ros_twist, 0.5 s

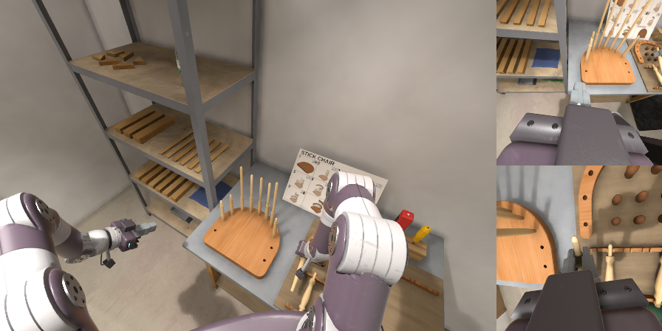R 364 -323 907, 33 -6 -94, -60 -78 -16, 15. L 511 224 1074, 50 -65 -57, -81 -59 -3, 0. Base. Camera 24 -18 1774, 71 -16 -69, -22 -98 0

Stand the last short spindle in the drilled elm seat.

right_twist: {linear: {x: 0.081, y: -0.002, z: 0.084}, angular: {x: -0.11, y: -0.62, z: 0.29}}
right_gripper: {position: 0.000}
left_twist: {linear: {x: 0.000, y: 0.000, z: 0.000}, angular: {x: 0.00, y: 0.00, z: 0.00}}
left_gripper: {position: 0.000}
cmd_vel: {linear: {x: 0.000, y: 0.000}, angular: {z: 0.000}}
